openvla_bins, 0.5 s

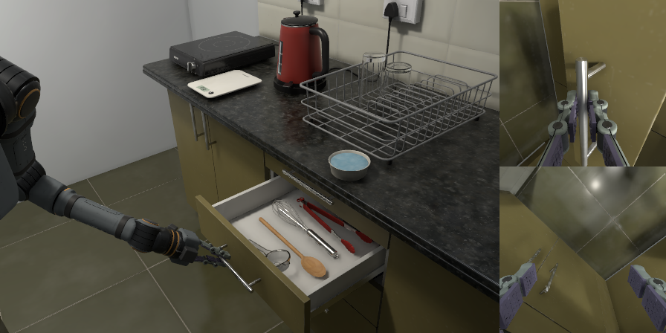R 51 388 479, 7 85 53, 19 -53 83, 106. L -75 244 1139, 76 35 54, 48 -87 -11, 11. Camera 837, -7 -85 -53

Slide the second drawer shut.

128 128 128 128 128 128 255 202 98 168 128 128 128 0
